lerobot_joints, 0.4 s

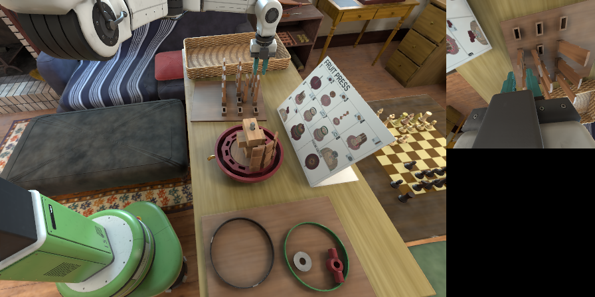R joints -49 78 95 71 -81 -82 101, 883 93 194, 0 0 -100, -82 57 0, 26. Torso joints 551. Base. Camera 330 -452 705, 32 48 -82, 82 -57 -1
{"j1.pos": -48.7, "j2.pos": 78.4, "j3.pos": 95.3, "j4.pos": 71.1, "j5.pos": -80.5, "j6.pos": -81.5, "j7.pos": 101.2, "grip.pos": 27, "t1.pos": 550.7, "forward.pos": 0.0, "left.pos": 0.0, "turn_left.pos": 0.0}

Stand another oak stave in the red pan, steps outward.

{"j1.pos": -48.1, "j2.pos": 76.5, "j3.pos": 95.9, "j4.pos": 69.4, "j5.pos": -79.1, "j6.pos": -80.0, "j7.pos": 101.5, "grip.pos": 27, "t1.pos": 550.7, "forward.pos": -0.1, "left.pos": 0.2, "turn_left.pos": 0.0}
